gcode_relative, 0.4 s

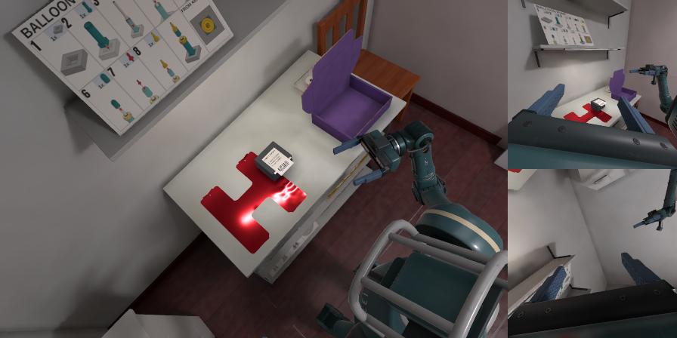R 358 -189 441, 42 91 2, -90 42 11, 102. L 262 311 498, 72 -70 2, -67 -70 -25, 98. Base. Camera 163 152 1247, 43 -19 -88, -70 -68 -20

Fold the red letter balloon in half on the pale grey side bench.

T1 G91 G1 X19.7 Y-3.6 Z4.4 A22.5 B11.9 C9.5 S90.0
T2 G91 G1 X13.7 Y28.9 Z-7.1 A-25.6 B3.0 C-10.2 S84.9
